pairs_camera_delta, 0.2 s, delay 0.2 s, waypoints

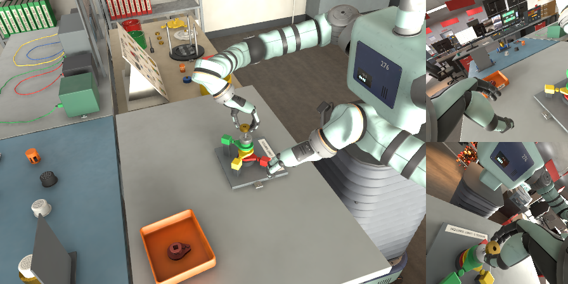R 95 -46 974, 8 76 65, 95 14 -27, 24, tips 13 21 104, 20 57 106, 5 58 105. L 168 62 778, -7 46 88, 93 -28 23, 48, tips 13 -8 105, 20 -70 106, 5 -70 106. Base. Camera 754, -7 -76 -65

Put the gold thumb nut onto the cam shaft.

R: position x=+3 y=+2 z=-2 rotation rx=-0.2 ry=-2.6 rz=-2.3 grip=-15 thumb thumb_x=+1 thumb_y=+3 thumb_z=+0 index index_x=+0 index_y=-1 index_z=+0 middle middle_x=+0 middle_y=-2 middle_z=-1 | L: position x=+0 y=-1 z=+0 rotation rx=-0.1 ry=-0.2 rz=-0.5 grip=+1 thumb thumb_x=+0 thumb_y=+0 thumb_z=+0 index index_x=+0 index_y=+0 index_z=+0 middle middle_x=+0 middle_y=+1 middle_z=+0 | base forward=+0 left=+0 turn_left=+0.0
